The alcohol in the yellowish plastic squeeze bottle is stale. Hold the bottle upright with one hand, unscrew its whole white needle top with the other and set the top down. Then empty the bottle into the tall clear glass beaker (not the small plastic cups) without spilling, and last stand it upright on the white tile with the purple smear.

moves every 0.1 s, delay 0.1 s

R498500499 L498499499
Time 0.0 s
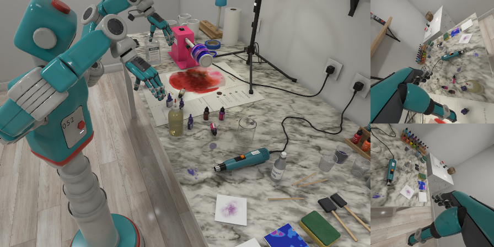C540 R475592390500600500591500459063t510492581i514569582m503570583r492570580l481569568e424574359 L476593471500600500409500541063t510508581i514431582m503430583r492430580l481431568e416583494

Lt500501500i500498500
Lt500505498i500493497m500496498r500498499
Lt500511494i500488493m500490494r500493496l500496498
Lt499514491i500482488m500487492r500487492l499492494
Lt500512491i500488492m500488492r500486491l498488489
Lt500508493i500491492m500490493r500491494l498488488
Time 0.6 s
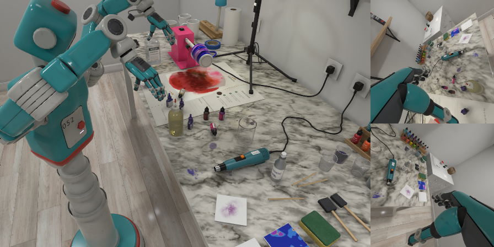C540 R475592390500600500591500459063t510492581i514569582m503570583r492570580l481569568e424574359 L476593470500600500409500541063t510517577i514421577m503422578r492423577l481429566e416583494

Li500495494r500493495
hold
Li500497496r500498498
hold
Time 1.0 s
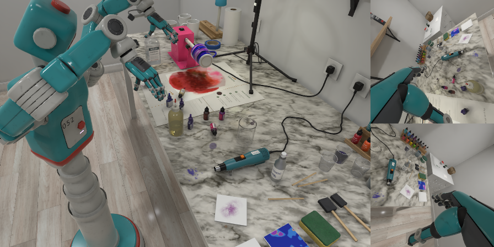C540 R475592390500600500591500459063t510492581i514569582m503570583r492570580l481569568e424574359 L476593470500600500409500541063t510525570i514413572m503412571r492412569l480418555e416583494

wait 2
Rm500498500
Ri498500500m500484498r500490501l500497502
Ri497500500m501466486r500471495l502481504
Ri496500500m501465474r501458476l504462494
Rm501476471r502467465l504460476
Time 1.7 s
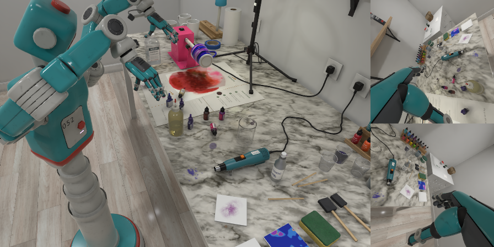C540 R475592390500600500591500459059t510492581i512569582m503553580r492559581l482564570e424574359 L476593470500600500409500541063t510525570i514412571m503412571r492412569l480417555e416583494

Rm501490479r501485469l503476468 Li500499498
Rl501493477 Li500499498
Rm500499496l500501492
Rl500501498
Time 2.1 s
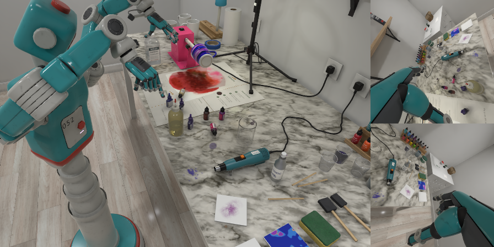C540 R475592390500600500591500459047t510492581i510569582m504529551r493527545l486525542e424574359 L476593470500600500409500541063t510525570i514412571m503412571r492412569l480417555e416583494

Rr500500499l500501498
Rl500500499
Rl500500499
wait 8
Li500499498
hold
hold
hold
Li501499498
Li501499498
Li501499498
Li500498498
R498500501501500500500 L499501500i500498497
R496502505507500502500 L501507502497497499500i500498497
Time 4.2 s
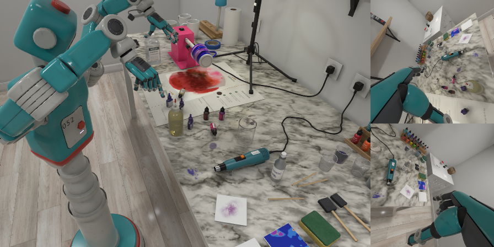C540 R475592390500600500591500459047t510492581i510569582m504529549r493527543l485526540e424574359 L476593470500600500409500541063t510525570i514413572m503412571r492412569l480417555e416583494

R492506510514501505500 L505514506494494497500i500498497
R487511519526502509500 L509525510489490495500i500498497
R484515526537503513500 L513535514485486493500
R483512528543507517500 L515541516483483492500
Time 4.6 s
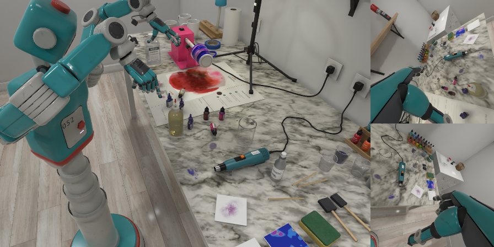C540 R472595395493597521590516460047t510492581i510569582m504529549r493527543l485526540e425577357 L479599473504600491406507533063t510525570i514413572m503412571r492412569l480417555e415587497

R484506527544511520500 L516543516482483492500
R487500523543514521500 L513543513481483492500i500498498
R490496519540517522500 L508542510481482492500
R493492514538519524500 L500540504480481492500
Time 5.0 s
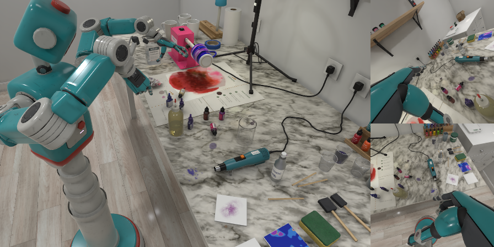C540 R466597408478561576574561472047t510492581i510569582m504529549r493527543l485526540e428588350 L487617479520592468403523505063t510525570i514412571m503412571r492412569l480417555e409596499

R495490509535520525500 L493536498480481492500e494482494
R498491504529518524500 L490530494482483492500e509461490
R500493500524516524500 L490526494484485493500e522465491
R500494497523516526500 L490526494484485493500i500499498e524487498
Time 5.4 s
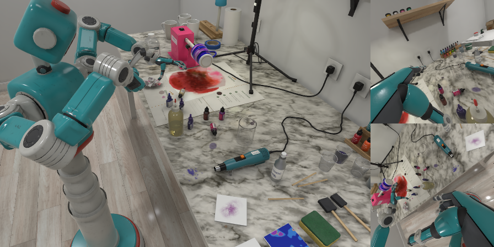C540 R465593413491509599542591495047t510492581i510569582m504529549r493527543l485526540e428596344 L486633478541577451409530471063t510525570i514412571m503412571r492412569l480417555e407590497

R498496496523516531500 L489529494482483492500i500499498e522510505
R497497493524516537500e492511488 L488532494481481491500i500499498
R495499491523514541500 L487534493480480491500
R494501489523512543500 L487535491479480491500i500498497
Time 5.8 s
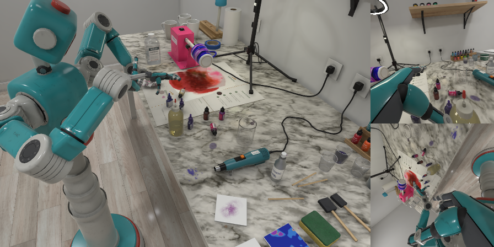C540 R466590412519477595499597524047t510492581i510569582m504529549r493527543l485526540e425602340 L482645476561558446423528443063t510525570i514413572m503412571r492412569l480417555e416591498

R495503488523511544500 L488535491479480491500i500498497
R497503487523510544500 L489534491480481491500
R498502486524509544500 L490532491481482492500
R499502485525509543500 L490528491484484493500e540540479
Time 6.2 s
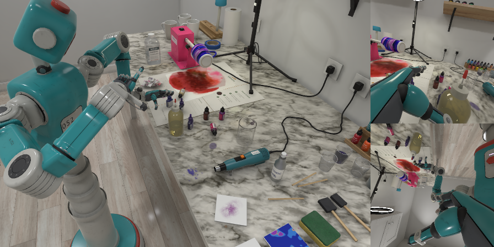C540 R465591406553469579451566557047t510492581i510569582m504529549r493527543l485526540e420607335 L478660472582533452446514417063t510525570i513413572m503412571r492412569l480417555e433609498

R500503484525508543500 L491520493488488494500e523532483
R500503483526508543500 L493512496492492496500e510521489
R501504483526507542500 L497505498i501499498e504509495
R502506482527507541500 L499501499499499500500i501499498
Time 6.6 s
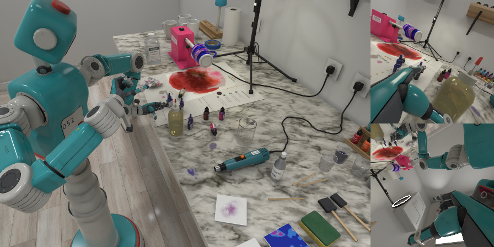C540 R467592399577485562438501578047t510492581i510569582m504529549r493527543l485526540e414612331 L475668470591518463463501407063t510525570i513412571m503412571r492412569l480417555e444622491

R503507481528507540500 Li500499498
R503508480529507539500
R503509479530507538500 Li500498497
R503511478531507537500 Li500498497
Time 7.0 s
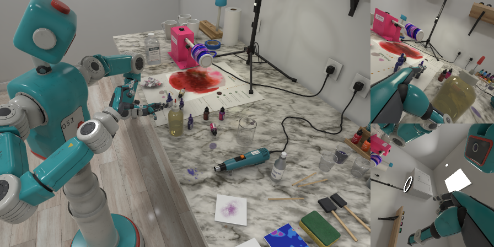C540 R469596391584511553465438570047t510492581i510569582m504529549r493527543l485526540e407617328 L475669470592518464464500407063t510525570i514413572m503412571r492412569l480417555e444623491

R503512478533507536500
R503512476535507534500
R502512475537508531500
R500512473538509528500
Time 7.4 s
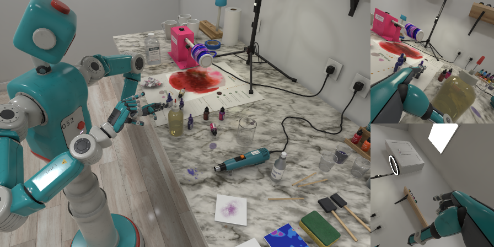C540 R470602381578530555514406531047t510492581i510569582m504529549r493527543l485526540e400625327 L475669470592518464464500407063t510525570i513413572m503412571r492412569l480417555e444623491

R499514472539510526500
R499517471540512525500
R497521470540514524500
R495525469540516523500
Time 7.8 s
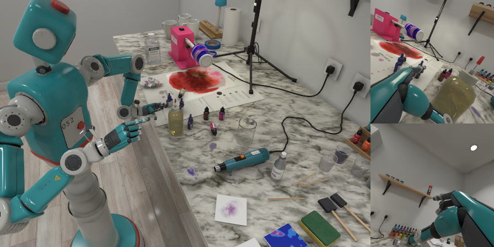C540 R471608370575527560551418473047t510492581i510569582m504529549r493527543l485526540e394639332 L475669470592518464464500407063t510525570i513412571m503412571r492412569l480417555e444623491

R492529468541518523500
R489531470538518523500
R487529474532515522500e487510512
R487523481521507520500
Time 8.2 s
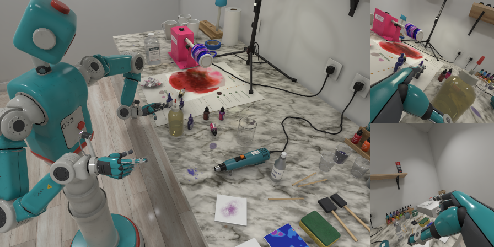C540 R468620357582519554557470424047t510492581i510569582m504529549r493527543l485526540e387652343 L475669470592518464464500407063t510525570i513412571m503412571r492412569l480417555e444623491

R489513491506494518500
R490504499495483516500
R490499502490478514500
R491498503490478512500
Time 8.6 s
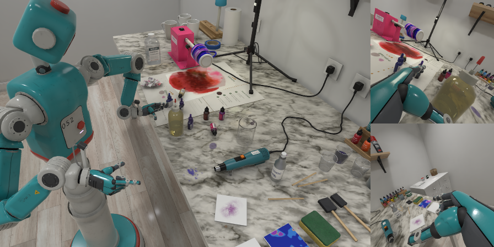C540 R463627352572533561565498424047t510492581i510569582m504529549r493527543l485526540e382645336 L475669470592518464464500407063t510525570i514411570m503412571r492412569l480417555e444623491

R493498504492483509500 Li500500499
R495498503495489505500 Li500500499
R497499502498495502500 Li500499499
hold
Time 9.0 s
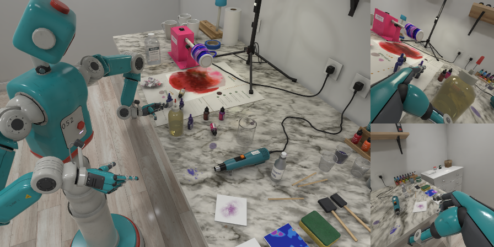C540 R460626354550549571582500443047t510492581i510569582m504529549r493527543l485526540e381634329 L475669470592518464464500407063t510525570i513412571m503412571r492412569l480417555e444623491

hold
R499500500500500500500
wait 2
L498499500
hold
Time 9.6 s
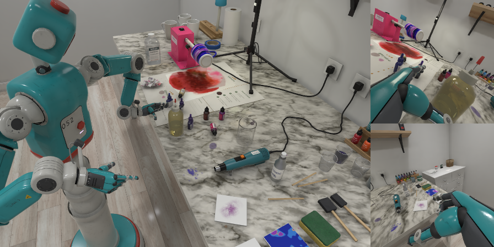C540 R460626354549550572583500444047t510492581i510569582m504529549r493527543l485526540e381634328 L475669470592518464464500407063t510525570i514411571m503412571r492412569l480417555e444623491

hold
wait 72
L505502498
L512505495
L519508492
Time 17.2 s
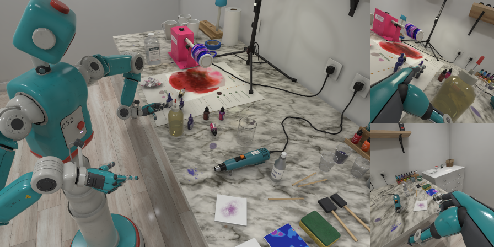C540 R460626354549550572583500444047t510492581i510569582m504529549r493527543l485526540e381634328 L476669469592518464464500407063t510525570i514411570m503412571r492412569l480417555e444623491

L523510490
L523509491
L519507492
L514504494
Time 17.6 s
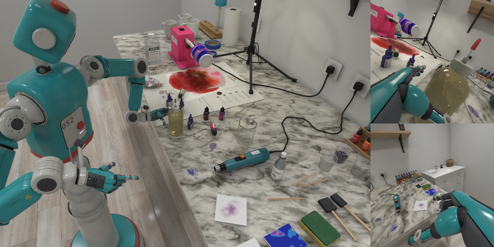C540 R460626354549550572583500444047t510492581i510569582m504529549r493527543l485526540e381634328 L485673466592518464464500407063t510525570i514411570m503412571r492412569l480417555e448626487

L509502496
L504501498
hold
hold
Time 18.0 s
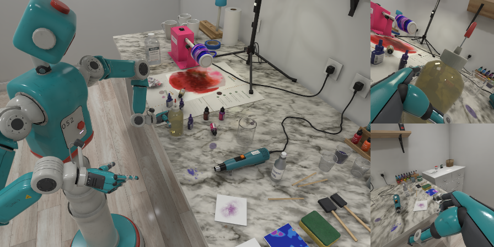C540 R460626354549550572583500444047t510492581i510569582m504529549r493527543l485526540e381633328 L490675464592518464464500407063t510525570i514411570m503412571r492412569l480417555e449628486

hold
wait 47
Lt500497503i500511507m500505504r500505504l502504505
Lt500496504i500522513
Lm500505504r500505504l501504505
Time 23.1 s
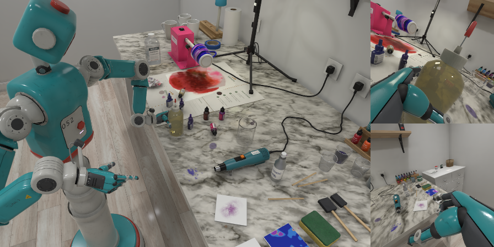C540 R460626354549550572583500444047t510492581i510569582m504529549r493527543l485526540e381634328 L490675464592518464464500407063t510524571i513417575m503414573r492414570l480419557e449628486

Lt500497502i500513505m500506504r500505504l501505504
Li500501500m500506503r500505504l500504504
Lt500502497m500506503r500506504l500504504
Lm500505503r500507504l500505504
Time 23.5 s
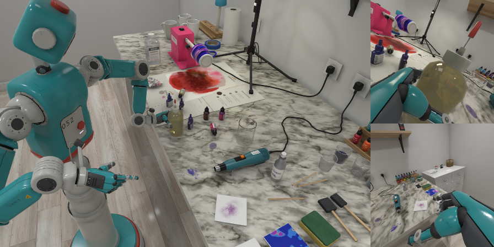C540 R460626354549550572583500444047t510492581i510569582m504529549r493527543l485526540e381634328 L490675464592518464464500407063t510521573i514433583m503421577r492420575l481424562e449628486

Lm500504503r500507503
Lm500504503r500506503l500507505
Lm500505502r500505502l500505503
Lm500505502r500504501
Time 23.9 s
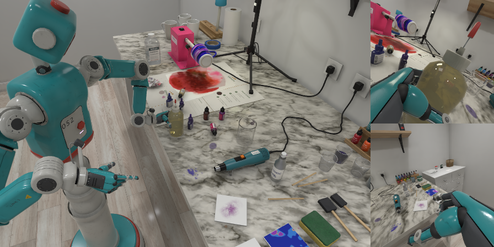C540 R460626354549550572583500444047t510492581i510569582m504529549r493527543l485526540e381634328 L490675464592518464464500407063t510524570i513432583m503426581r492428579l481431567e449628486

Lt500501500m500505502r500505501l500502501
Lm500504501r500506500
Lm500505501r500505500
Lm500505500r500505500
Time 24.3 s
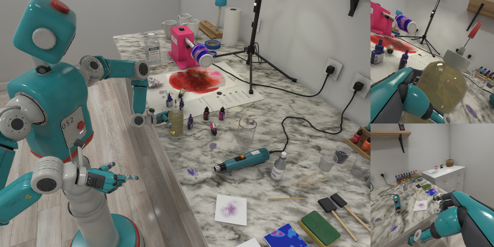C540 R460626354549550572583500444047t510492581i510569582m504529549r493527543l485526540e381634328 L490675464592518464464500407063t509525570i513432583m503432583r492435580l481434569e449628486

Lm500505500r500505500
Lm500504500r500505500
Lm500505500r500505500l500496498
Lm500505500r500505500
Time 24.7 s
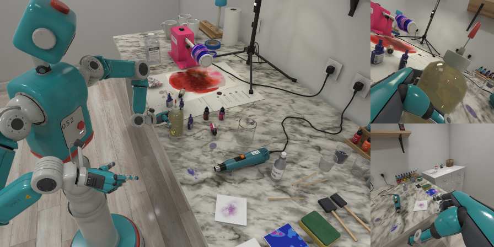C540 R460626354549550572583500444047t510492581i510569582m504529549r493527543l485526540e381634328 L490675464592518464464500407063t509525570i513432583m503438583r492440580l481434569e449628486

Lm500505500r500499500
Lm500505500r500499500
Lt500499501i500499500m500501500r500501500l500501500
Lt500490506i500507501m500503499l500501501
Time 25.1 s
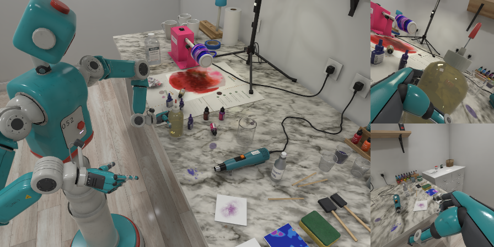C540 R460626354549550572583500444047t510492581i510569582m504529549r493527543l485526540e381634328 L490675464592518464464500407063t510525570i513432583m503442583r492440580l481430567e449628486

Lt500480511i500514503m500507499r500504500
R499499501 L499497500t501474511i500518502m500510498r500505500
R500498505500502500500 L499492500t500478509m500512498r500507500l501501501
R502498510501504499500 L499485499t500480507i500516501m500516497r501508500
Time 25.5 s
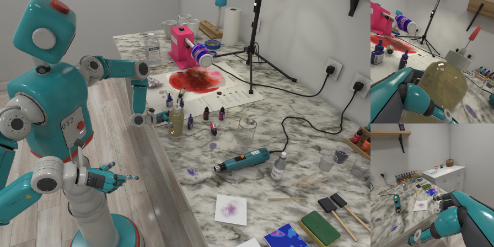C540 R460626354549550572582500443047t510492581i510569582m504529549r493527543l485526540e381634328 L490674463592518464463500407063t510515578i513439584m502443583r491442580l481431568e449628486

R504497517502506498500 L498477493500502500500t499476503i500521496m501521495r501509499l500501501
R506496522503507497500 L497472484500504499500t498475502m501521495
R506494523503508497500 L495472472500507499500t497476502i500518496r500508499l500501501
R506495521503508497500 L494474463500510499500i500515498r500509499l500502501
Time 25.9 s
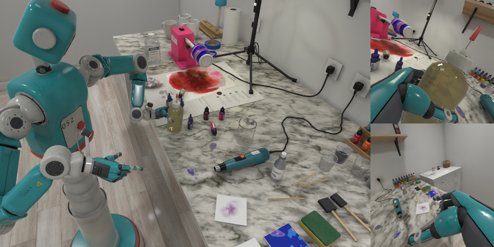C540 R463625362557546568577500436047t510492581i510569582m504529549r493527543l485526540e387638331 L489664459590517461460500408054t511509580i514444583m503445583r492444580l481432568e448623489

R506496516503506498500 L493476458501511499500
R504497510502504499500 L492476456501512499500
R502498504 L492477455500512499500t497477502i500516498r501509499l500498499e514505486
L492477455500512499500e517505482
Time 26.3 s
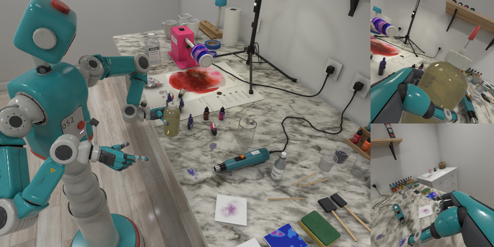C540 R466623368563542565572500430047t510492581i510569582m504529549r493527543l485526540e395643335 L487654441583517447446501416054t511508581i513444583m502445583r491444580l481434569e450624487

L494478454500512499500
L495481453500512499500m501520495l500501501
L492486454500512499500e514514474
L489491454500513499500e508521474
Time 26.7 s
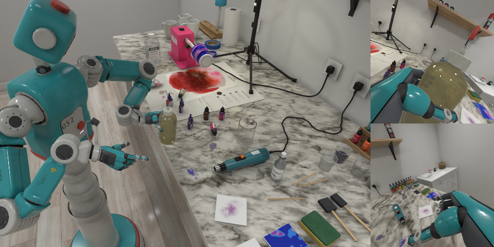C540 R466623368563542565572500430047t510492581i510569582m504529549r493527543l485526540e396643335 L484646420572516433432502427054t511508581i514444583m503445584r491444580l481433569e457627478

L490495453500513499500e503525473
L491498452501513499500e501524470
L492499451501513499500
L492500452500513499500
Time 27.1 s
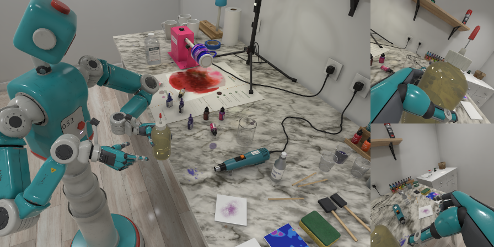C540 R466623368563542565572500430047t510492581i510569582m504529549r493527543l485526540e396643335 L480645400559516421419504441054t511508581i514444583m503445584r491444580l481434569e459636466

L492499454500512499500
L493499459500511499500t497476502m500519495r501508500l500501501
L495499470500508499500
L496500482500505500500e503498486
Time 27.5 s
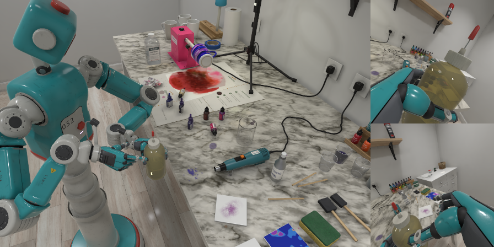C540 R466623367563542565572500430047t510492581i510569582m504529549r493527543l485526540e396643335 L477645380545515412411505455054t511508581i514444583m502445584r492444581l481434569e461640452

L498500493i500515498m501519495r501507499l500502501
L499499499
hold
Ll500502501
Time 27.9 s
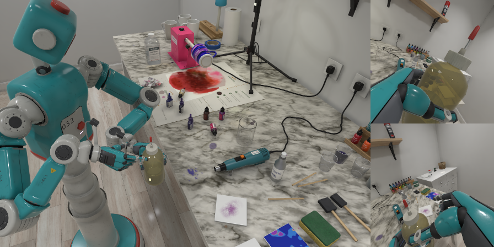C540 R466623367563542565572500430047t510492581i510569582m504529549r493527543l485526540e396643335 L476645377542516411409505458054t511508581i514444583m502445584r492444581l481437570e462640448

hold
hold
R498499501 L499499502l501502501
R498499502
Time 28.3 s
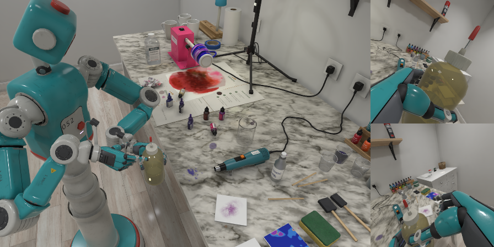C540 R466623367563542565572500430047t510492581i510569582m504529549r493527543l485526540e396643335 L476645377542516411409505458054t511508581i514444583m502445584r492444581l481439571e462640448

hold
Ll500502501
hold
Rt500502501i500498501
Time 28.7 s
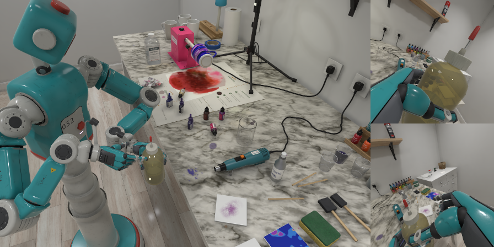C540 R466623368563542565572500430047t510492581i510569582m504529549r493527543l485526540e396643335 L476645377542516411409505458054t511508581i514444583m502445584r492444581l482441572e462640448

R501502504500502500500t500508501i500495501
R503504508500505500500t500507501 L499499500499500499500
R506507513500509500500i500495500 L500499500498500499500
R509509516500512500500t500504500i500495500 L500500500497500499500
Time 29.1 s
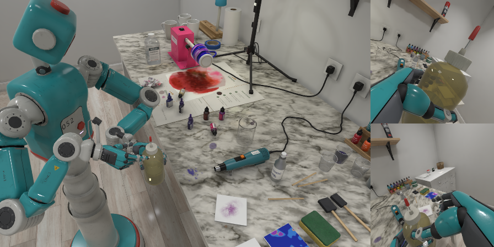C540 R467625369566542562568500427038t510499582i510564583m504529549r493527543l485526540e398644337 L476645377543515411410505458054t511508581i514444583m502445584r492444581l482442572e461640448

R509508515499515500500t500506501i500494501
R507506512499516500500t500499500i500499500 L499499500498500500500
R505504509500517500500t500505500i500493500
R504503507500517501500t501518499i502480498m500500498r500500498l501500498
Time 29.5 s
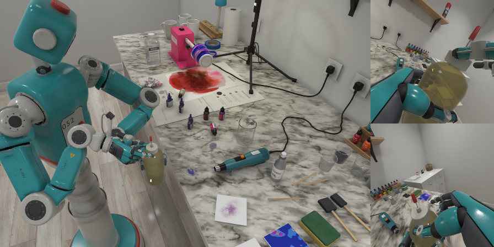C540 R471628374578543546550500414032t510502583i510559583m504529549r493527543l485526540e406649347 L477645377543512410410504458054t511508581i514444583m502445584r492444581l482442572e461640448

R503502506499514501500t500498499i500501499m500500499r501500500l501500500
R503501505499511500500t500495499r500500501
R501500503500507500500t500490499i499513500m500500501r500500501l500500501
Ri500506500
